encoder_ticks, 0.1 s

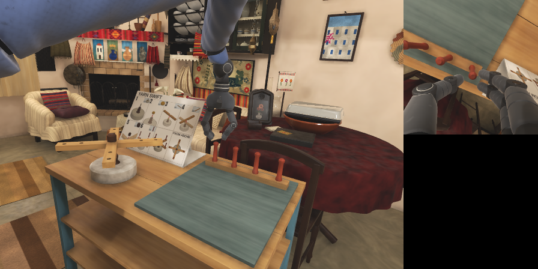R joints 116 12 -126 79 -65 30 33, 898 -38 152, 0 0 -100, -55 83 0, 30, tips 0 -27 176, 15 26 178, -15 26 179. Torso joints 634. Base. Camera 188 -628 446, 69 66 -31, 70 -71 5
3366,2180,613,2949,1313,2391,2420,30,0,-27,176,15,26,178,-15,26,179,634,0,0,2048

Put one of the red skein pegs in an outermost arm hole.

3366,2179,613,2949,1313,2391,2421,28,0,-26,176,15,24,178,-15,23,178,634,0,0,2048
